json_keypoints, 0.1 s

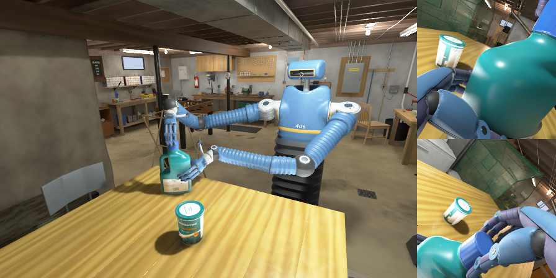R 745 -531 1242, 26 18 -95, 77 55 32, 56, tips 8 10 145, 25 80 143, 7 82 143, -11 75 138. L 735 -509 1078, 58 -73 -37, -80 -60 -6, 83, tips 16 5 144, 22 -94 142, 6 -92 141, -11 -91 137. Camera 1552 154 1589, -82 -48 -30, -50 87 -3
{"right": {"points": [713.4, -552.9, 1355.8, 715.6, -552.5, 1229.9, 774.4, -510.3, 1254.2], "thumb": [7.6, 9.7, 145.1], "index": [25.2, 80.3, 142.8], "middle": [7.0, 81.8, 143.4], "ring": [-10.8, 74.6, 137.6]}, "left": {"points": [665.5, -421.2, 1122.0, 693.9, -539.7, 1075.0, 775.9, -477.5, 1080.7], "thumb": [16.1, 5.0, 143.9], "index": [22.3, -94.5, 142.2], "middle": [5.6, -91.7, 141.3], "ring": [-10.6, -91.0, 137.1]}}

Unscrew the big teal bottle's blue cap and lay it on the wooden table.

{"right": {"points": [728.1, -566.2, 1356.2, 732.2, -559.4, 1232.6, 761.8, -508.9, 1251.7], "thumb": [14.6, 47.7, 144.1], "index": [21.2, 49.8, 134.8], "middle": [6.6, 62.1, 138.3], "ring": [-10.5, 69.3, 136.4]}, "left": {"points": [666.2, -421.5, 1122.3, 699.1, -536.0, 1075.5, 770.0, -483.3, 1080.3], "thumb": [16.2, -36.0, 141.8], "index": [21.0, -67.6, 140.4], "middle": [5.6, -79.7, 141.0], "ring": [-10.4, -85.2, 136.6]}}
